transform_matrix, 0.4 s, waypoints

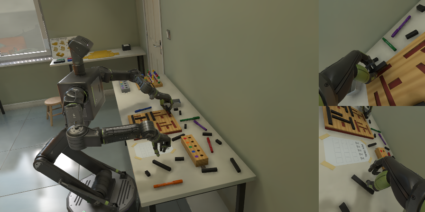R 491 -342 77, 1 2 -100, 47 88 2, 26, tips 15 26 124, 24 68 125, 6 67 125, -10 41 66, -21 39 60. L 514 194 61, 17 12 -98, -96 -20 -19, 10, tips 15 -32 124, 24 -58 125, 6 -56 125, -10 -43 56, -22 -42 51. Base. Camera 606 -1416 832, -9 90 -42, 100 6 -7
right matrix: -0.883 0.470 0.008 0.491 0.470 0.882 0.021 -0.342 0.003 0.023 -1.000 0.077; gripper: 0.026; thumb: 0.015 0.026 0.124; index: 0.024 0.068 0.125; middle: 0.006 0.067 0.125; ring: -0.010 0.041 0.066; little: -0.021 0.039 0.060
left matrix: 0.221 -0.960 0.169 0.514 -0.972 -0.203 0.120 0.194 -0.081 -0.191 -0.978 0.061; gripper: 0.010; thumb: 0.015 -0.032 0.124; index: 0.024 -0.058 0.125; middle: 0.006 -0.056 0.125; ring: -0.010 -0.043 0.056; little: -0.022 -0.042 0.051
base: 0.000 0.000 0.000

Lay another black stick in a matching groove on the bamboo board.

right matrix: -0.793 0.610 0.014 0.518 0.610 0.792 0.017 -0.413 -0.001 0.022 -1.000 0.066; ring: -0.010 0.041 0.065
left matrix: 0.222 -0.960 0.169 0.514 -0.972 -0.203 0.120 0.194 -0.081 -0.190 -0.978 0.061; gripper: 0.000; thumb: 0.016 -0.049 0.119; index: 0.023 -0.052 0.123; middle: 0.006 -0.047 0.120; ring: -0.010 -0.044 0.056
